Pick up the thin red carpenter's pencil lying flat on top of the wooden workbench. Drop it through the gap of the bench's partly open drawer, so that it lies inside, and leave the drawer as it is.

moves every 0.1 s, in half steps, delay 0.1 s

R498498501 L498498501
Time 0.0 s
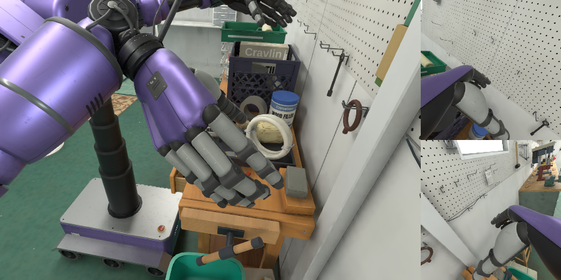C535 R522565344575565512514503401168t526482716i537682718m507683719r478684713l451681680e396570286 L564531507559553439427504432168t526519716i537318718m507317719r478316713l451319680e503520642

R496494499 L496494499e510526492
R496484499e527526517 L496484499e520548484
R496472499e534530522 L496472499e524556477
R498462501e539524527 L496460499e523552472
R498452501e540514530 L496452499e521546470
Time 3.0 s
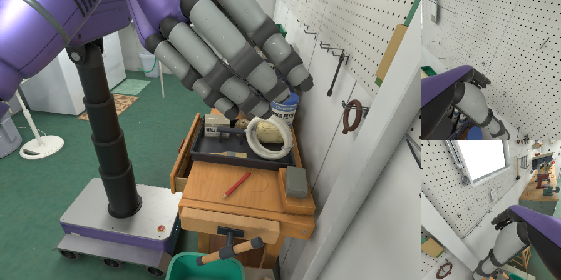C535 R522523344575565513514503401150t526482716i532682718m507633710r478648713l452664687e404549296 L564489506559553439427504432168t526519716i537318718m507317719r478316713l451319680e512526617

Rm504445426r504421408l511399435
Rm503481457r502468432l507444418
Rm501495486r501496473l501490445
Rm500498491r501499496l501502484
Rr501500496l501500497
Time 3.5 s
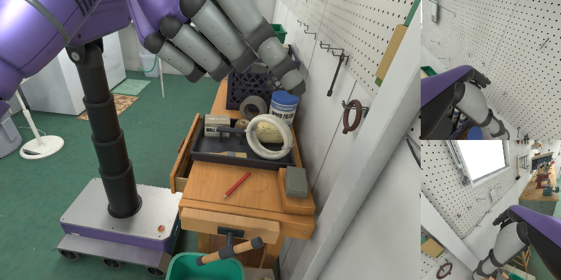C535 R522523344575565512514503401122t526481716i526682717m511577637r482569624l462568608e404549296 L564489507559553439427504432168t526519716i537318718m507317719r478316713l451319680e512526617

R501504504500498500500t500508501i500485502r500501492l501501496e505500503 L496496501
R510518511498496500500t500512501i500481502e497488495
R523540518498492501500t500513501i500484501r500501496e493494496
R535562527497490503500t500513500i500488500e501518506
R542578532499486504500t500513500i500488500e504538519
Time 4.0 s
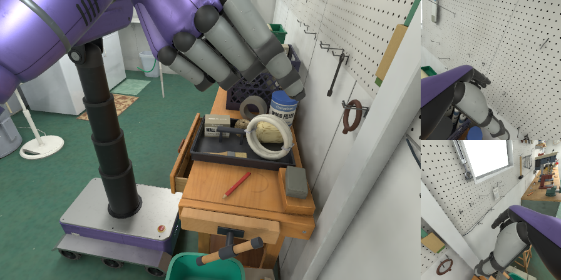C535 R526529347573567514517502402099t526495718i527663719m511577630r483570616l463569604e402547294 L564488507559553439427504432168t526519716i537318718m507317719r478316713l451319680e512526617

R541586534499486504500t500513500i500487500e503544521
R537590537497486503500t500513500i500488500e503544521
R530590538497488503500t500512500i500488500e505544522
R523592540499488504500t500511500i500488500e501544523
R517592541499488504500t500511500i500488500e498544524
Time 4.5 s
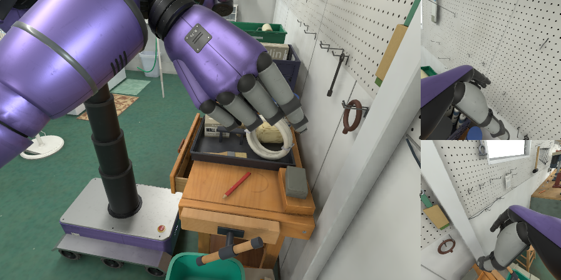C535 R537553357567571520529500404068t527515718i527642719m511577630r483570616l463569604e401555298 L564488506559553439427504432168t526519716i537318718m507317719r478316713l451319680e512526616

R511594542497488503500t500511500i500488495e497544524
R504596544497488503500t500510500i500488488e496548526
R497594547499488504500t500510499i502488480e493558531
R491594547499488504500t500510492i502489484e489556530
R485594548497488503500t500510488i502490492e488544524
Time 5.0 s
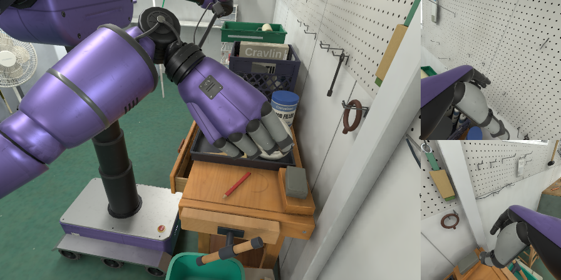C535 R539579369561575526540499408041t527532717i528621702m511577630r483570616l463569604e397565302 L564489507559553439427504432168t526519716i537318718m507317719r478316713l451319680e512526617

R477590548497488503500t500507487i501490498e487536520
R470588549499488506500t500504491i501489500e487532520
R469584546499486506500t502511490i500494500e488528518
R470574542499488506500t502511493i500496500e490524516
R471562536499490506500t502510495e493522513
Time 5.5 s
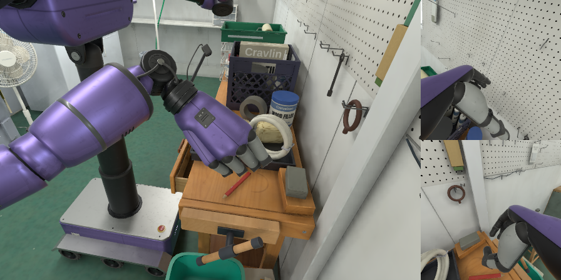C535 R533603382554578530551498414019t528547699i530608699m511576630r483570616l463569604e390573306 L564488507559553439427504432168t526519716i537318718m507317719r478316713l451319680e512526617

R475546527499492504500t501505498e499516512
R481530518500494502500t501504499i501498499
R490514508500496502500t500503500
R495504503t500505499i501496498m499500498r500500498l500500499
Rt500502500i500499500m499500500r500500499l500500501
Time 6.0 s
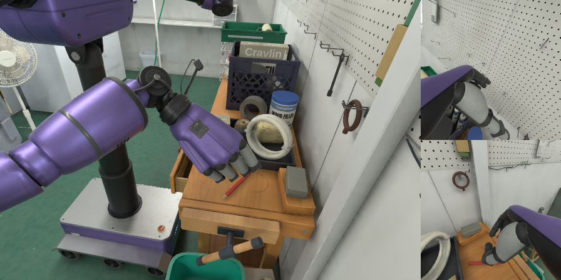C535 R528613387551580532555498417010t529555695i531607698m511576630r483570616l463569604e386576307 L564488507559553439427504432168t526519716i537318718m507317719r478316713l451319680e512526617

Rt500502499i500497499m499500500l501500500
Rt500505499i501493498m500500496r500501496l501500496
Rt500500501i501499500m500500501r500500501l501500500
Rt500500501i500502501
Rt500498501
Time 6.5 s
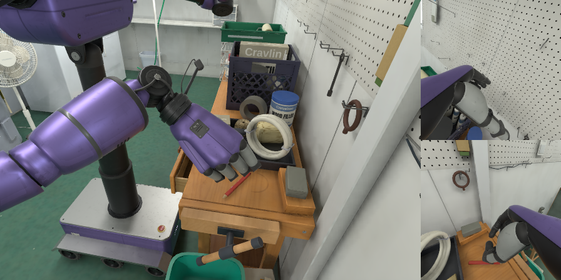C535 R528613387550580532556499417004t529559695i532603697m510576628r483570614l463569603e386576307 L564488507559553439427504432168t526519716i537318718m507317719r478316713l451319680e512526617

Rm499501501l500500501
R494498501
hold
hold
hold
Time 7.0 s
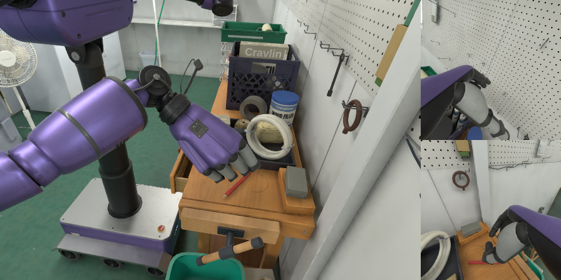C535 R528613387551580532555498417007t529558696i532606698m509576630r483570616l463569604e386575306 L564488507559553439427504432168t526519716i537318718m507317719r478316713l451319680e512526617

R500516508500496502500i501500500
R502538517497490503500m499500501
R504560526497486505500
R505574530496484507500i501500500m499500500e521516517
R503576530494484507500e523516518
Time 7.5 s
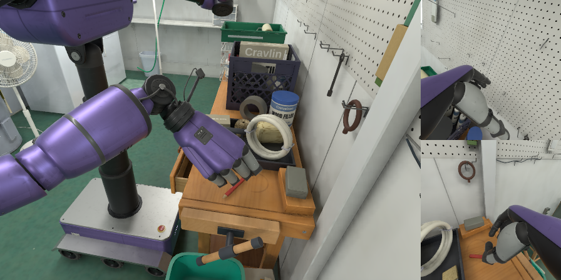C535 R529623392544583534562499422007t529558696i533606698m509576630r483570616l463569604e386577308 L564488507559553439427504432168t526519716i537318718m507317719r478316713l451319680e512526617

R504570528495484505500e520518519
R500562525497488503500m501500500e518520521
R497554520500494502500i499500500
R497538512
R496522507500500500500
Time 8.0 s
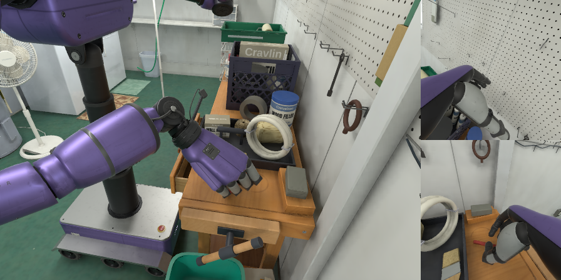C535 R530640398537586536570500429007t529558696i533606698m509576630r483570616l463569604e388581311 L564488506559553439427504432168t526519716i537318718m507317719r478316713l451319680e512526617

R497508503
R496502501500500500500
Ri499500500
hold
hold
R498512501
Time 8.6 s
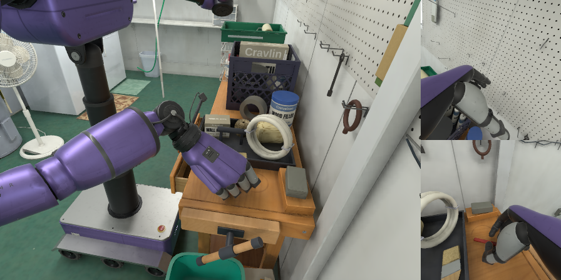C535 R530642399537586536570500429007t529558696i532606698m509576630r483570616l463569604e387582312 L564488507559553439427504432168t526519716i537318718m507317719r478316713l451319680e512526617

R498522501
R498522501
R496512499
R496504499
hold
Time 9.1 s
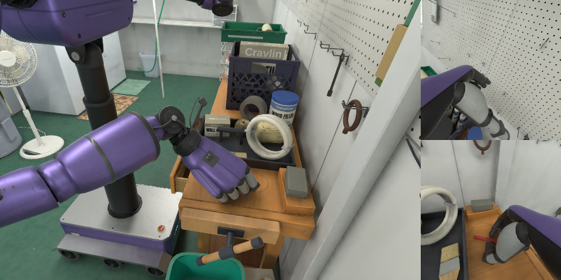C535 R529646399537586536571500429007t530558695i532606698m509576630r483570616l463569604e386584313 L564488507559553439427504432168t526519716i537318718m507317719r478316713l451319680e512526617

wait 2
Rt500505500i500495500m501500500
hold
R498500500
Rt500503500i499495500
R498502501i499495500
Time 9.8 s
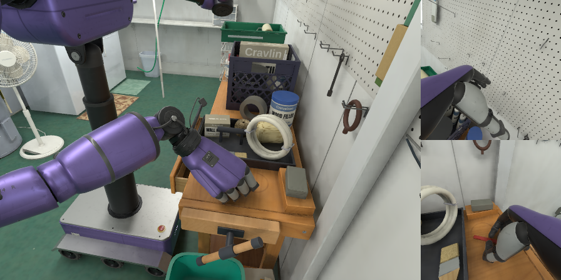C535 R530646399537586536570500429000t530563695i532602698m510576630r483570616l463569604e386584313 L564488507559553439427504432168t526519716i537318718m507317719r478316713l451319680e512526617

Ri499495500
R496500501t499503500i500495500
Rt500499500i500499500r500500499
Rt500502499i500497498m500500498r500501497l501500498
Rt501503498i501496497m500499494r500500495l501501495
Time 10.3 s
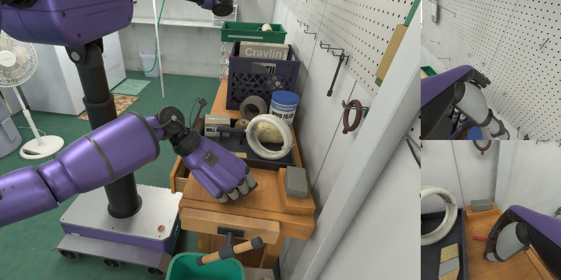C535 R530646399537586536570500429000t530564696i531598699m511576629r483570616l463569604e386584313 L564488507559553439427504432168t526519716i537318718m507317719r478316713l451319680e512526617

Ri500497498r500500495
Rt500504499i500496499m500500494r500500495l501501496
Rm500500494r500500495l501501496
Rt500503499i500497499m500500494r500501495l501501496
Rm500500495r500501495l500501496
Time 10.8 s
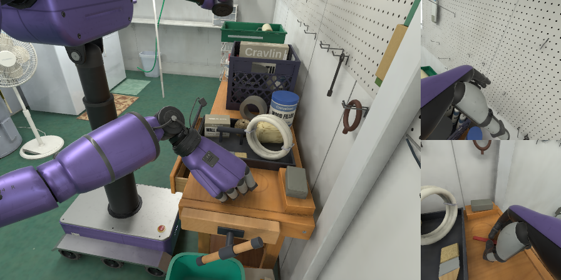C535 R529646399537586536570500429000t530564696i531597698m511575620r483570608l463570597e386584313 L564488507559553439427504432168t526519716i537318718m507317719r478316713l451319680e512526617

R498494501t501504498i501496498m500501495r499501495l500501496
R498484501m500501496r499501495l500501496
R494470501m500501496l500501496
R483464502499498498500t500503499i500498499m500502499r499503498l500501499
R470466507497494493500m500501502r500502502l501499502 L496498501
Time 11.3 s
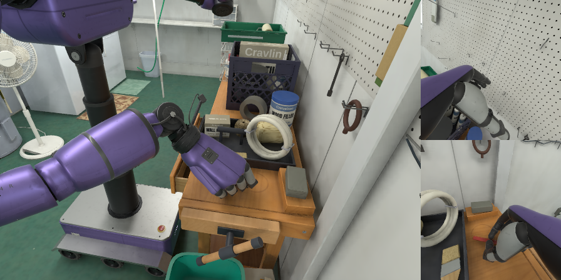C535 R528641399537585536571499429000t530564696i532597698m511577612r483572600l462572591e386582312 L564488507559553439427504432168t526519716i537318718m507317719r478316713l451319680e512526617

R457472510496492491500m500500504r500501503l501499503
R448474511496492489500t501504499i501497499e475484482
R443476514496490489500m500500501r500501500l501500500
R441476515496490489500t501504498i501496498m500501498r499501498l501501499
R437476516496490489500t501504498i500495498m500501497r499501497l500501497
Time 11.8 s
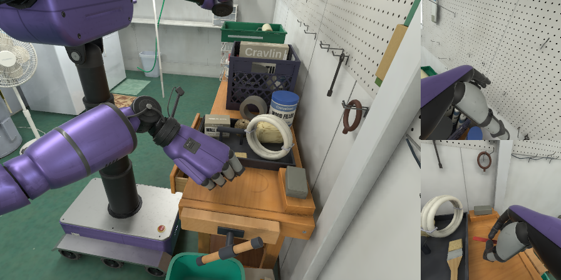C535 R517634401542583536575490434000t529565696i532597698m511577616r483573603l462571593e378578307 L564489507559553439427504432168t526519716i537318718m507317719r478316713l451319680e511526617

R434474518497488487500m500501496r499501496e465478482
R432474519495488487500m500501497r500502497l500501497e464474477
R430474521495486485500t501505498i501496498r500502498
R427472524495486485500
R421474529494484482500
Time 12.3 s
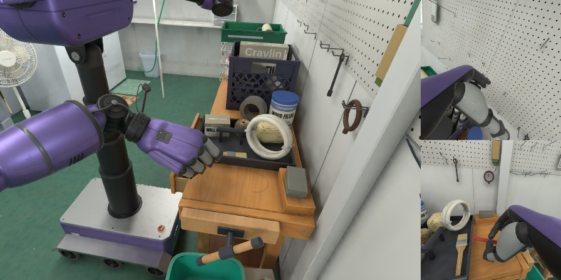C535 R499625406551578536579474445000t529564696i532597698m511579611r482575599l461573589e360570301 L564489507559553439427504432168t526519716i537318718m507317719r478316713l451319680e511526617

R418474534494482480500e460472489
R418480543492482480500e463480491
R420488551493480478500e465492500
R433502567493478476500e470518516
R453522579493478476500e482546533
